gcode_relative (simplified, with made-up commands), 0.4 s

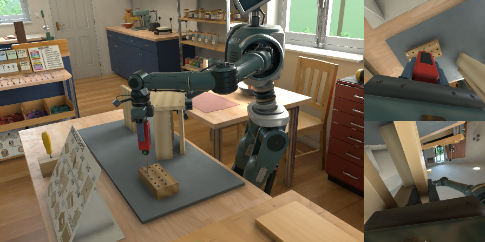R 376 28 189, -1 100 0, -100 -1 0, 18. L 507 404 238, 2 0 -100, -9 -100 0, 42. Base. Camera 315 1537 737, 4 -93 -37, -100 -2 -5

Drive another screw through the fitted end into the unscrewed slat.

T1 G91 G1 X0.0 Y0.0 Z0.0 A0.0 B0.0 C0.0 S0.2
T2 G91 G1 X0.0 Y-2.2 Z0.1 A0.0 B0.0 C0.0 S31.9
